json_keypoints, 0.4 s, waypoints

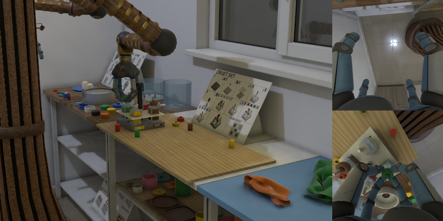R 453 88 147, 0 0 -100, -13 99 0, 32, tips 0 -26 178, 25 0 178, -1 26 178, -27 0 178. L 111 655 309, 0 0 -100, 66 -75 0, 195, tips 0 110 179, 110 0 179, 0 -110 179, -110 0 179. Base. Camera -548 -2062 698, 48 84 -25, 87 -49 0
{"right": {"points": [452.6, 88.1, 266.8, 456.1, 61.6, 146.9, 449.1, 113.6, 146.7], "thumb": [0.0, -25.6, 178.2], "index": [25.4, -0.2, 178.5], "middle": [-0.6, 26.4, 178.3], "ring": [-26.9, 0.3, 177.7]}, "left": {"points": [111.1, 654.5, 429.3, 181.9, 574.0, 308.9, 40.0, 736.0, 309.8], "thumb": [0.0, 109.7, 178.9], "index": [109.7, 0.0, 178.9], "middle": [0.0, -109.8, 178.8], "ring": [-109.8, 0.0, 178.8]}, "base": [0.0, 0.0, 0.000]}

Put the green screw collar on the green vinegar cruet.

{"right": {"points": [452.5, 88.1, 267.0, 456.5, 57.7, 147.1, 448.5, 117.5, 146.9], "thumb": [0.0, -29.3, 178.1], "index": [30.5, -0.2, 178.4], "middle": [-0.6, 29.9, 178.3], "ring": [-30.9, 0.3, 177.7]}, "left": {"points": [111.0, 654.5, 429.4, 181.8, 573.9, 309.0, 39.9, 736.0, 309.8]}}
